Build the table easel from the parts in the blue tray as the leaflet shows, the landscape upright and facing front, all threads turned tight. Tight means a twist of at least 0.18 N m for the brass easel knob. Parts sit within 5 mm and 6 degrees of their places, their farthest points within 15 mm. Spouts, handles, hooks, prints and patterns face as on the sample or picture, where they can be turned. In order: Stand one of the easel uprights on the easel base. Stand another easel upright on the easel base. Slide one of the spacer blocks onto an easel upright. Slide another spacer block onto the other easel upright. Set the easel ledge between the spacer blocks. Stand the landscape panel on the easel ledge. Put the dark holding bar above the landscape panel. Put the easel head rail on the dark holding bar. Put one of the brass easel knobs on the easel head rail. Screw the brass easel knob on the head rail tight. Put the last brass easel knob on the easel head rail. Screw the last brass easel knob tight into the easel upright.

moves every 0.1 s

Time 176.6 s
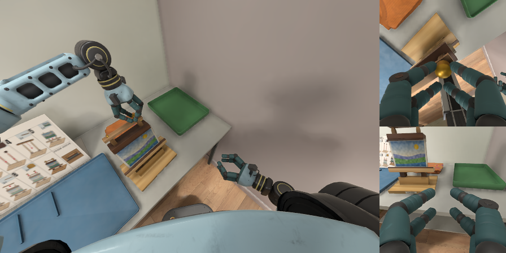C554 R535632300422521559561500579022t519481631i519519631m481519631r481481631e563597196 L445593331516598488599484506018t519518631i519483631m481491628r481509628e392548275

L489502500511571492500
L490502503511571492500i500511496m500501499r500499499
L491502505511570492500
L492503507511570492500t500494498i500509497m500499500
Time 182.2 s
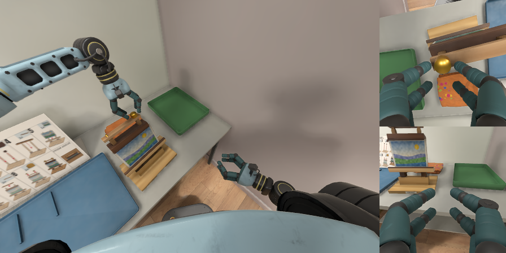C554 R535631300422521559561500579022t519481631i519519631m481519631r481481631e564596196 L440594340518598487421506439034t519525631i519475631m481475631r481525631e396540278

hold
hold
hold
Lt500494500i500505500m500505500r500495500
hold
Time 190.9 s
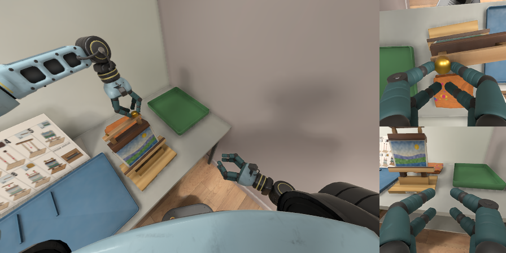C554 R535631300422521559561500579022t519481631i519519631m481519631r481481631e564596196 L440594340517597485425504434020t518518630i519482631m481495626r481507627e398539279

Lt500471485i500542472m500532477r500468477
L501499500501504499500t500473487i500540475m500524483r500475483
L504498501504523497500t500476489i500537479m500521486r500478486
L507498503508545494500t500478490i500535481m500519488r500481488
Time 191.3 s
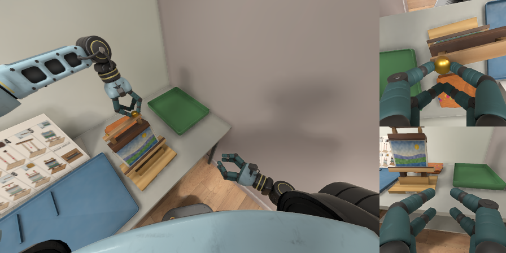C554 R535631300422521559561500579022t519481631i519519631m481519631r481481631e564596196 L441594341517597486416507447019t518517630i519482631m481496626r481506626e398539280

L510498502511561492500t500479491i500533483m500517490r500482490
L512498501512567490500t500480492i500532484m500516491r500484491
L512498498512568490500t500481492i500531485m500515491
L511497496512568490500i500530486m500515492r500485492
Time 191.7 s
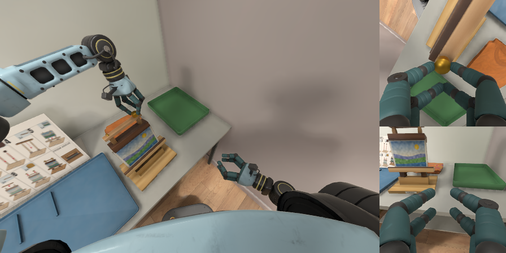C554 R534631300422521559561500579022t519481631i519519631m481519631r481481631e564596196 L445594341517597486405520524019t518517630i519481631m481496626r481506627e400541281

L510497493512569490500t500482492i500529486m500514492r500486492
L509497492512569490500t500482493i500528487m500513493r500487493
L507497490512568490500t500483493
L505497489512568490500i500527487m500512493e495501496
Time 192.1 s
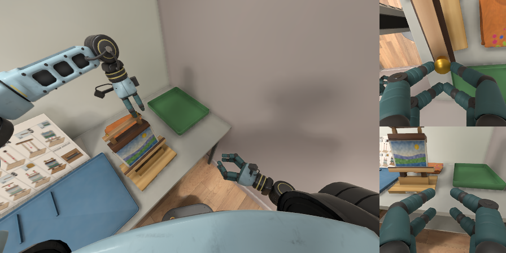C554 R534631300422521559561500579022t519481631i519519631m481519631r481481631e564596196 L448593339517597486458521588020t518517630i519481631m481496626r481507627e399543281

L503497488512568490500
L501497487512569490500t500484494i500527488m500512494r500488494
L498498487512569490500
L495499488512568490500
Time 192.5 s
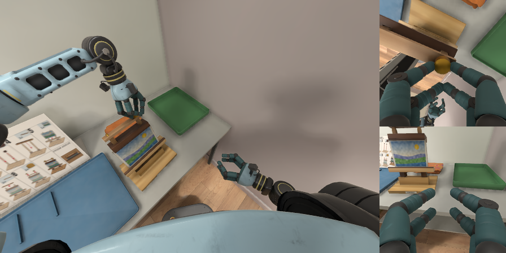C554 R534631300422521559561500579022t519481631i519519631m481519631r481481631e564596196 L448592335517597486539507592020t518517630i519481631m481496627r481507627e397545280

L493499490512568490500i500526488m500511494
L492500492512564491500r500489494
L494500494508546494500m500510494
Li500525489
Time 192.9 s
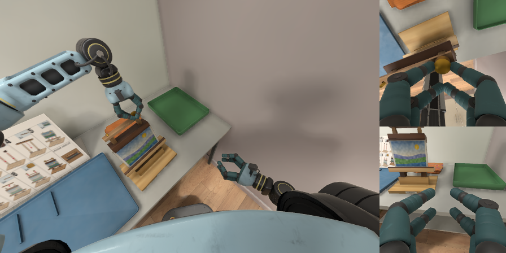C554 R535631300422521559561500579022t519481631i519519631m481519631r481481631e564596196 L445592333517598486588491546020t518517630i519481631m481496627r481507627e394547277

L500499498501508499500
hold
hold
L501499499500497500500t500488496i500519492m500508496r500492496
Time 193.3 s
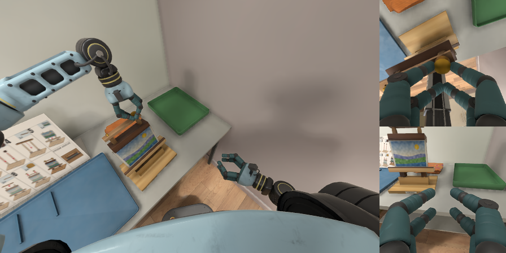C554 R535631300422521559561500579022t519481631i519519631m481519631r481481631e564596196 L445592332517598486590491543020t518517630i519481631m481496626r481507627e394547277

L501499500499493501500t500496499i500507498m500503499r500497499
L502499501498485502500t500501500i500499500m500499500r500501500
L504499502496475503500t500503500i500497500m500497500r500503500
L505499504493461505500t500505500i500495500m500495500r500505500
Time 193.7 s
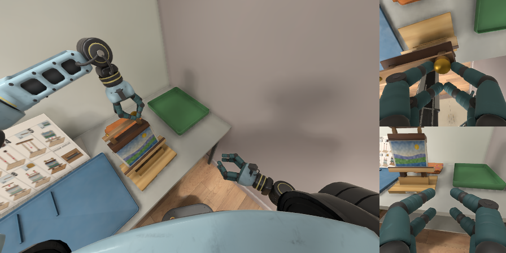C554 R534631300422521559561500579022t519481631i519519631m481519631r481481631e564596196 L446592333517597486579495561025t518520630i519478631m481493627r481509627e394547278

L505499505491449507500t500507500i500494499m500486502r500511502e506493505
L505499507490442508500t500504500i500497500m500485503r500512503e506491504
L504499508490439508500m500487503r500511503
L502499508489439508500m500492502r500507502
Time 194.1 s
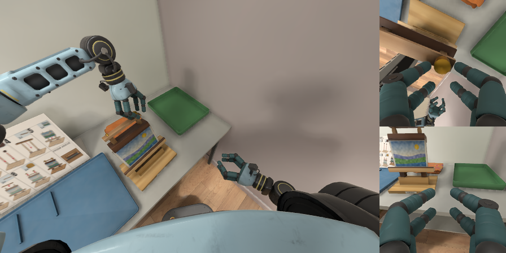C554 R534631300422521559561500579022t519481631i519519631m481519631r481481631e564596196 L448592336518597486521510597034t518525631i519475631m481479630r481522630e396544279

L500499509489438508500r500504501
L498501508489438509500m500497501r500503501
L497501508489438509500r500502500
L496502507489439509500
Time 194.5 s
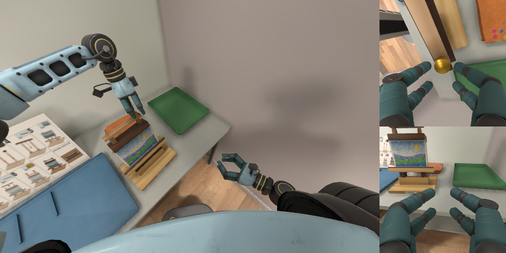C554 R534631300422521559561500579022t519481631i519519631m481519631r481481631e564596196 L447592339518597486448521583034t518525631i519475631m481475631r481525631e398543281

L494502506489439508500t500500501
L493502505489439508500
L491502503489439508500
L491502501488439509500
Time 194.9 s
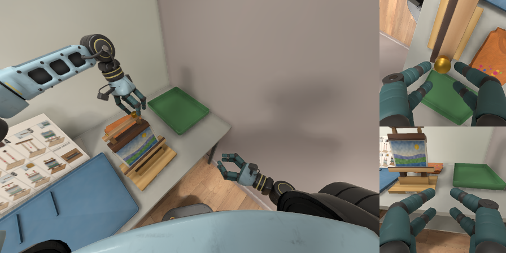C554 R534631300422521559561500579022t519481631i519519631m481519631r481481631e564596196 L444593341518597486405521523034t518525631i519475631m481475631r481525631e399542281

L490501499488438509500
L490501497488438509500e496492495
L491501496490442508500
L494501496493460506500
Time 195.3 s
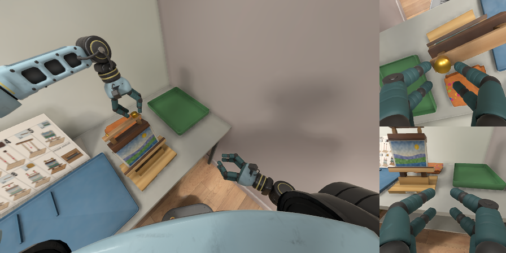C554 R535631300422521559561500579022t519481631i519519631m481519631r481481631e564596196 L441594341518597486413509451034t518525631i519475631m481475631r481525631e398540280

L497501498496479503500
L500500499
hold
hold
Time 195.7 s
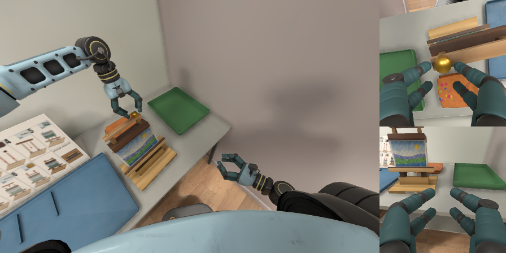C554 R534631300422521559561500579022t519481631i519519631m481519631r481481631e564596196 L441594341518597486419507442034t518525631i519475631m481475631r481525631e397539279

Lt500494500i500505500m500505500r500496500
hold
Lt500494499i500505500m500505500r500496500
Lt500494499i500505500m500505500r500496500
